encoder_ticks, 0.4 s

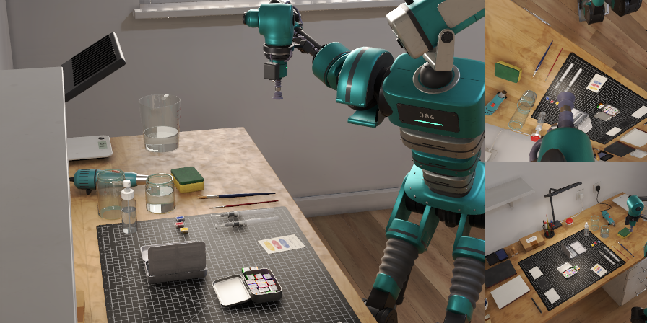R joints 76 119 -21 126 -57 99 -157, 232 -324 277, 0 0 -100, 0 100 0, 40. Torso joints 336. Camera 1736 526 823, -78 -49 -38, -53 85 0
2913,3398,1811,3482,1396,3174,256,40,336

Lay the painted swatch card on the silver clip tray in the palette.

2956,3346,1813,3480,1378,3223,290,40,326
